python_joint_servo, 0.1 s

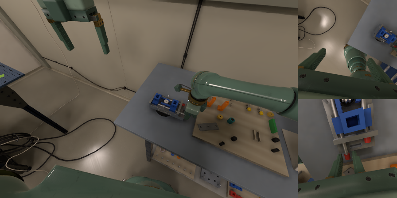R joints 87 33 -92 106 108 -101 31, 456 -119 58, 0 0 -100, 96 -26 0, 25. L joints 145 50 -112 104 161 -120 92, 444 259 358, 0 0 -100, 0 -100 0, 110. Torso joints 286. Base. Camera 162 15 514, 61 12 -78, 19 -98 0
right.servo_j([1.515, 0.575, -1.612, 1.854, 1.889, -1.764, 0.536])
right.gripper.move(0.025)
left.servo_j([2.526, 0.869, -1.946, 1.814, 2.818, -2.097, 1.599])
left.gripper.move(0.110)
torso.move(0.286)
base.move(0.000, 0.000, 0.000)

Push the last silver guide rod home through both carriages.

right.servo_j([1.513, 0.622, -1.611, 1.888, 1.888, -1.762, 0.521])
